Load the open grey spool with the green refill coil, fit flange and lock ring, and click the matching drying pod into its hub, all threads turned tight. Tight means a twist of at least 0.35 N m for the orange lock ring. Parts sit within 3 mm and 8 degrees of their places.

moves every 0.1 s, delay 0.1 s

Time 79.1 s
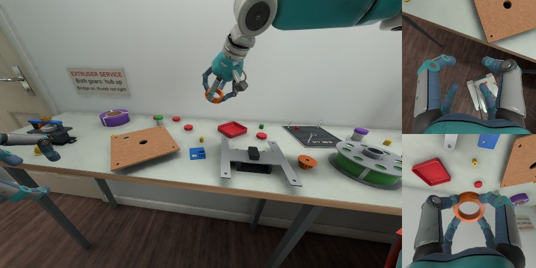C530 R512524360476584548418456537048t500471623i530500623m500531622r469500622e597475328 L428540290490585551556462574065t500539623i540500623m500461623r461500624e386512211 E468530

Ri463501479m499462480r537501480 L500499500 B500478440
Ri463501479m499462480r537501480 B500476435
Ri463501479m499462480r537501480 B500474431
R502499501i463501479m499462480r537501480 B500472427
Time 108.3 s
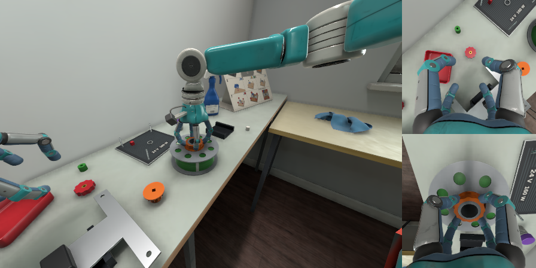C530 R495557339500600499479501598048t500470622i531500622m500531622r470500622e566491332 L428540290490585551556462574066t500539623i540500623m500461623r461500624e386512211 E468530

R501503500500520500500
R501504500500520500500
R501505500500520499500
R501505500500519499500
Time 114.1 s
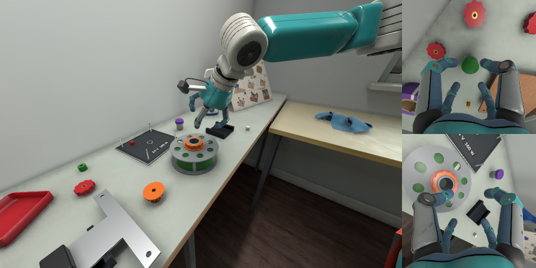C530 R503539346471585544551475582074t500456623i544500623m500544622r456500623e590485329 L344554220500600500553500585056t500535623i535500623m500465623r465500623e372479157 E468530

hold
hold
R500499499 L500499501
hold
R500499499
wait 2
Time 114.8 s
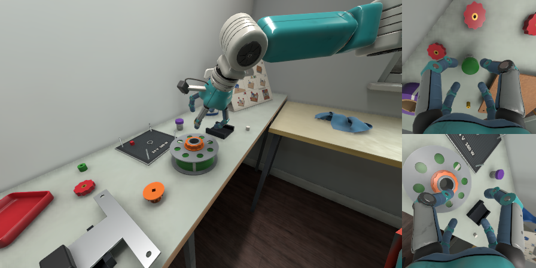C530 R503539345471585544551475582074t500456623i544500623m500544622r456500623e590485329 L344554220500600500552500585056t500535623i535500623m500465623r465500623e372479157 E468530

L501504501
L502510502
L502514502
L501513500
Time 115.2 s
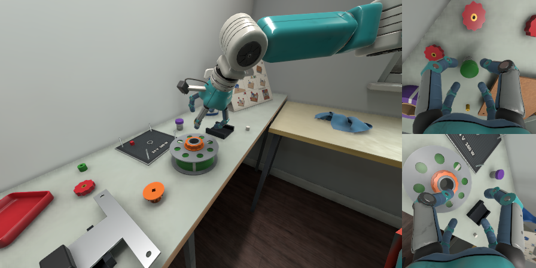C530 R503539345471585544551475582074t500456623i544500623m500544622r456500623e590485329 L344557221500600500552500585056t500535623i535500623m500465623r465500623e372481158 E468530

L501507499
L500501499
hold
Lt500496500i494500500m500505500r505500500
hold
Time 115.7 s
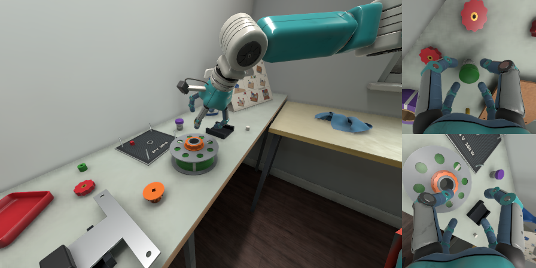C530 R503539345471585544551475582074t500456623i544500623m500544622r456500623e590485329 L344560221500600500552500585056t500535623i535500623m500465623r465500623e372483158 E468530

Lt500496500r505500500
Lt500496500i494500500m500505500r505500500
Lt500496500i494500500m500505500r505500500
Lt500496500i494500500r505500500
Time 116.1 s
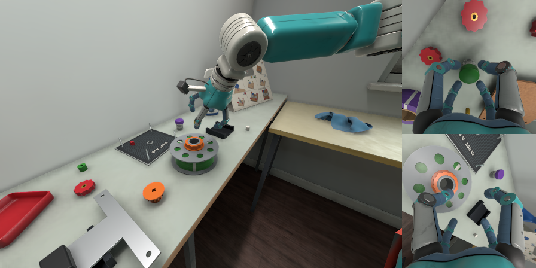C530 R503539345471585544551475582074t500456623i544500623m500544622r456500623e590485329 L344560221500600500552500585045t500530623i528500623m500471623r471500623e372483158 E468530

Lt500496500i494500500m500505500r505500500
Lt500496500i494500500m500505500r505500500
Lt500496500i494500499r505500500
Lt500496500i499500499m500505500r500500499
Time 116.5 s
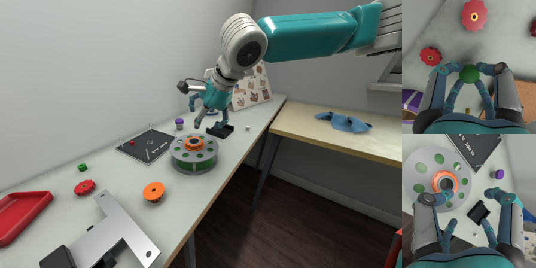C530 R503539345471585544551475582074t500456623i544500623m500544622r456500623e590485329 L344560221500600500552500585037t500525623i523500624m500476623r475500623e372483158 E468530

Lt500499500i497500499m500501500r502500499
Lt500489495i480500490m500518491r520500491
Lt500477487i465500477m500533479r535500479
Lt500470479i457500464m500541466r543500466
Lt500471480i458500465m500540468r542500467
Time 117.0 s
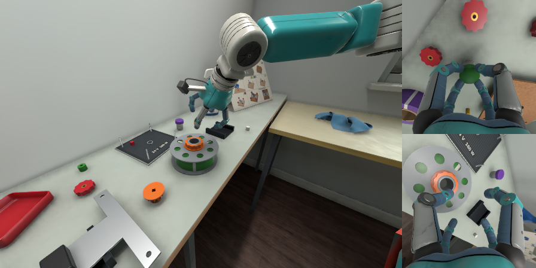C530 R503539345471585544551475582074t500456623i544500623m500544622r456500623e590485329 L344560221500600500552500585031t500522622i521500623m500478622r477500623e372483158 E468530

Lt500471481i459500466
Lt500472482
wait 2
L500490499
L500480500
L501469501501500501500
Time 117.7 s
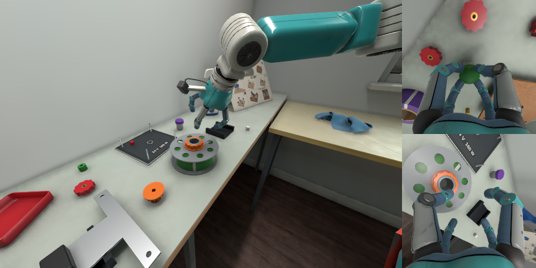C530 R503539345471585544551475582074t500456623i544500623m500544622r456500623e590485329 L344559221500600500552500585030t500521622i520500623m500479622r478500622e372482158 E468530

L504462503501501501500
L510464511503504504500
L518472520505508508500
L524483527507511511500
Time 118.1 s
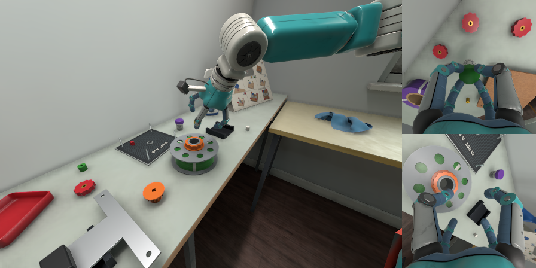C530 R503539345471585544551475582074t500456623i544500623m500544622r456500623e590485329 L346544223497600502555500584030t500521622i520500623m500479622r478500622e372474156 E468530

L528491533508512513500
L530496535509513514500
L531497536509514514500
L532496537508514512500
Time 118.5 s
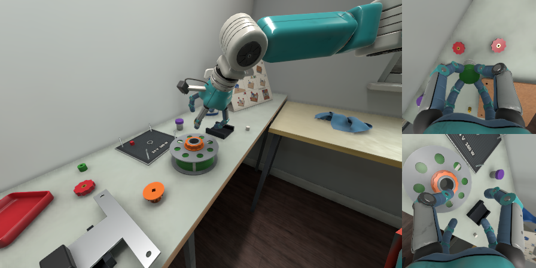C530 R503539345471585544551475582074t500456623i544500623m500544622r456500623e590485329 L357540238479597516569503573029t500521622i520500623m500479622r478500622e372475158 E468530

L533496538507514511500
L533496539507514510500
L533496539506515508500
L533496539504515506500
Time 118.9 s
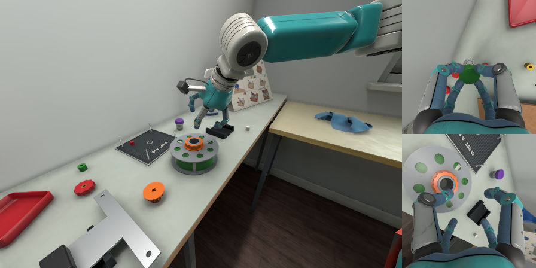C530 R503539345471585544551475582074t500456623i544500623m500544622r456500623e590485329 L371538255468589532582509557029t500521622i520500623m500479622r478500622e370485168 E468530

L534496540503515505500
L533495540502515504500
L532495539502515503500
L529496536501513502500
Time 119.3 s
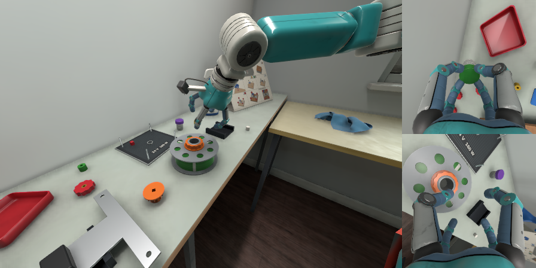C530 R503539345471585544551475582074t500456623i544500623m500544622r456500623e590485329 L386537273470585543592514538029t500521622i520500623m500479622r478500622e371493185 E468530

L527496532500512501500
L520496523500509501500
L513497515501506501500
L506498507501503500500
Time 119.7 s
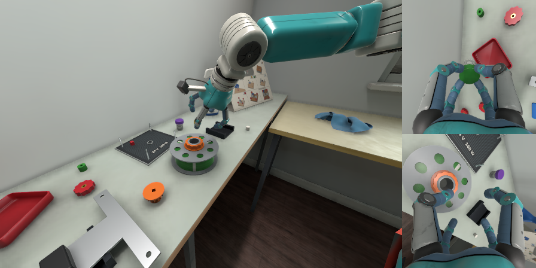C531 R503539345471585544551475582074t500456623i544500623m500544622r456500623e590485329 L397536287476584549596516521029t500521622i520500623m500479622r478500622e374496199 E468530

hold
hold
hold
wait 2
L501499498
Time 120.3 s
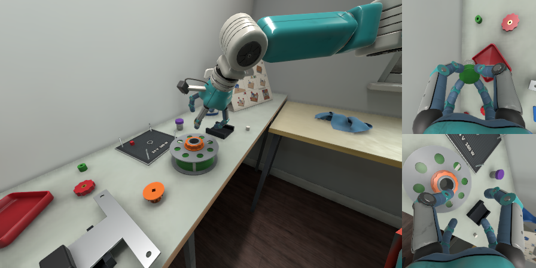C530 R503539345471585544551475582074t500456623i544500623m500544622r456500623e590485329 L399536290477584550597516518029t500521622i520500623m500479622r478500622e374497201 E468530

hold
hold
hold
B500500497
Li459499467r541499467 B499500490
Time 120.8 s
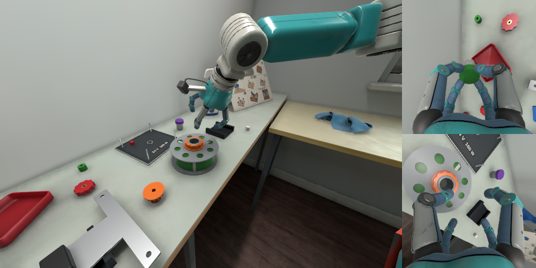C530 R503539345471585544551475582074t500456623i544500623m500544622r456500623e590485329 L399536289477584550597516519029t500521622i520500623m500479622r478500622e374497200 E468530

B498500478
B498500465
R502498499500501501500 L502498499 B497499454
R502499500 B495497446
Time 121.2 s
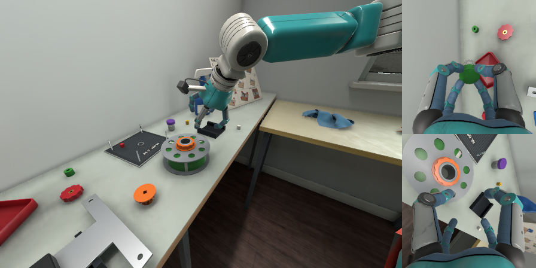C530 R503539346471585544551475582074t500456623i544500623m500544622r456500623e588486331 L399536289477583550597516519029t500521622i520500623m500479622r478500622e374497199 E468530

R501499500500500500500 L500499501 B495496437
B495494430
L501499501 B494493424
B494491419
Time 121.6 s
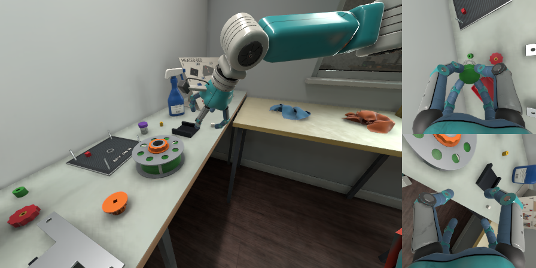C530 R503539345471585544552475582074t500456623i544500623m500544622r456500623e588485331 L399536289477584550597516519029t500521622i520500623m500479622r478500622e375497198 E468530

R501499500 B495489413
B496486414
B496484417
B496482423
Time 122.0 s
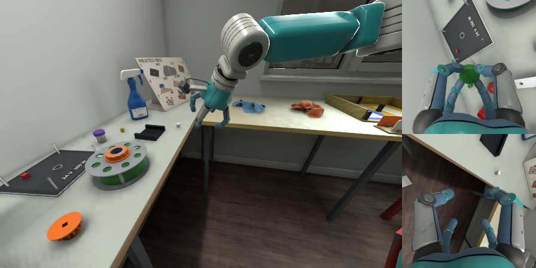C530 R504539346471585544552475582074t500456623i544500623m500544622r456500623e587485332 L399536290477583550597516519029t500521622i520500623m500479622r478500622e375497197 E468530

B496480430
B496477438
B496475448
B496473456
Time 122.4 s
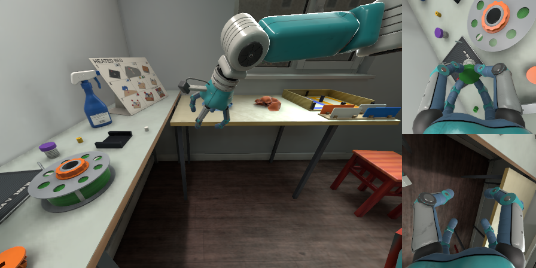C530 R504539346471585544552475582074t500456623i544500623m500544622r456500623e588485331 L399536290477584550597516519029t500521622i520500623m500479622r478500622e375497199 E468530

R499499500 B497472469
B497470480
L500499499
R499498499
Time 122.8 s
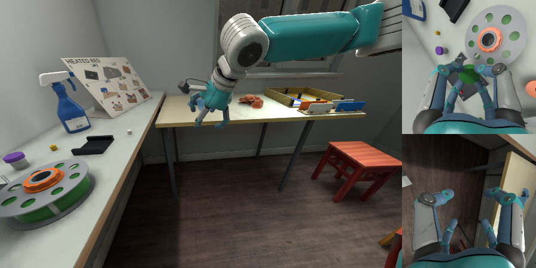C531 R503539346471585544552475582074t500456623i544500623m500544622r456500623e590485329 L399536290477584550597516519029t500521622i520500623m500479622r478500622e375497201 E468530

hold
R501498498
L500498499
hold
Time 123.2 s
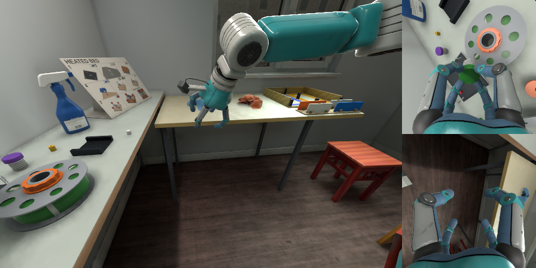C530 R503539346471585544552475582074t500456623i544500623m500544622r456500623e590485329 L399536289477584550597516519029t500521622i520500623m500479622r478500622e374497201 E468530

hold
hold
L502499501498500499500 B500500500
L504499504495500498500
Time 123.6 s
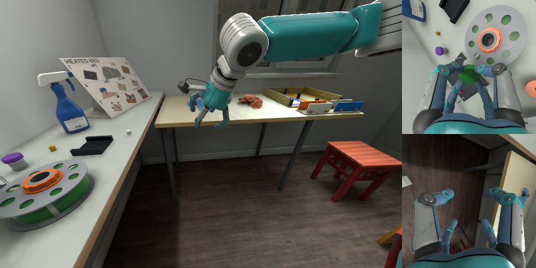C530 R503539346471585544552475582074t500456623i544500623m500544622r456500623e590485329 L399536289477584550597516519029t500521622i520500623m500479622r478500622e374497201 E468530

L506501510491500496500i459499468r541499468
R503499499 L510500513488501495500
L515499513486501494500
L514500514485501494500i459499468r541499468
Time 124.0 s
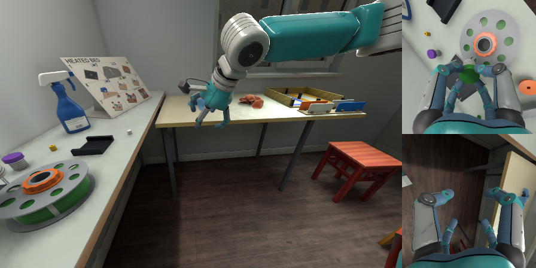C531 R504539345471585544552475582074t500456623i544500623m500544622r456500623e591485329 L402537294484592536598511515029t500521622i520500623m500479622r478500622e377495209 E468530

L511502515484500493500i459499468r541499468
L511502515484500493500i459499468r541499468
R500498499 L512501513486501494500i459499468r541499468
R500498498 L511500511488500495500i459499468r541499468
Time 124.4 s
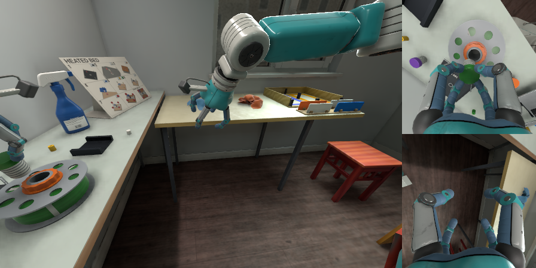C531 R504539346471585544552475582074t500456623i544500623m500544622r456500623e591485328 L408538300494599513599504513029t500521622i520500623m500479622r478500622e384493224 E468530

R499498498 L507500507491500496500i459499468r541499468
L504500505494500497500i459499468r541499468
L502499502497500498500i459499468r541499468
L501498500499500500500i459499468r541499468
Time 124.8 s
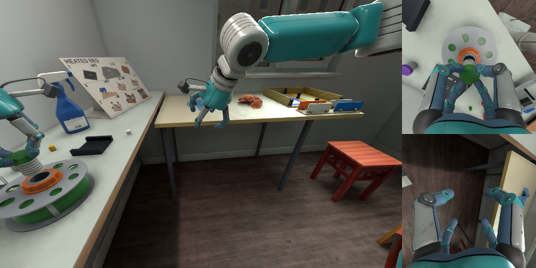C531 R503539346471585544552475582074t500456623i544500623m500544622r456500623e590485329 L411539303500600501599500512029t500521622i520500623m500479622r478500622e390491233 E468530

Li459499468r541499468
Li459499468r541499468
Li459499468r541499468
L500502500500500499500i459499468r541499468
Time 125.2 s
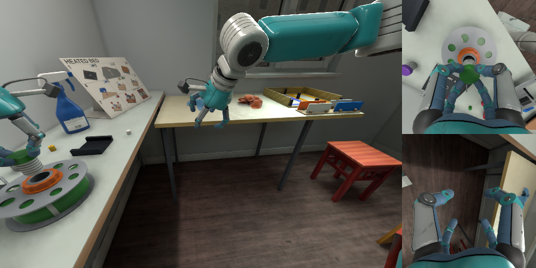C530 R503539346471585544552475582074t500456623i544500623m500544622r456500623e590485329 L411539303500600500599500512029t500521622i520500623m500479622r478500622e391491234 E468530

L500505499i459499468m500540468r541499468
L500506499500500499500i459499468r541499468
L500505499500500499500i459499468r541499468
L500504499500500499500i459499468r541499468
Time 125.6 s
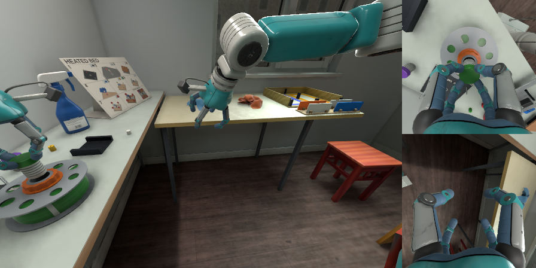C530 R503539346471585544552475582074t500456623i544500623m500544622r456500623e590486329 L411541303501600500599499512029t500521622i520500623m500479622r478500622e391492234 E468530

L500503499i459499468r541499468
L501502499i459499468r541499468
L501502499i459499468r541499468
L501503499i459499468r541499468
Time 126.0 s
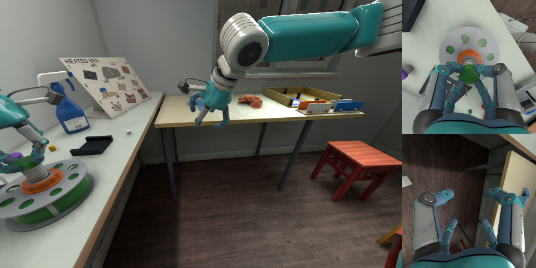C530 R503539346471585544552475582074t500456623i544500623m500544622r456500623e590486329 L411543303502600500599498512029t500521622i520500623m500479622r478500622e391493233 E468530

L500503499i459498468r541499468
Li459498468r541498468
Li459498468r541498468
Li459498468r541498468
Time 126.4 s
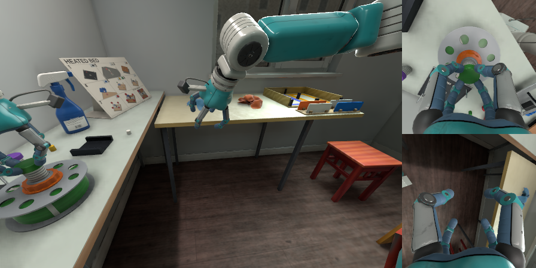C530 R503539346471585544552475582074t500456623i544500623m500544622r456500623e590485329 L411545303502600500599498512029t500521622i520500623m500479622r478500622e391494233 E468530

Li459498468r541498468
L501499499i459498468r541498468
L501502499i459498468r541498467
L501506499i459498468r541498467
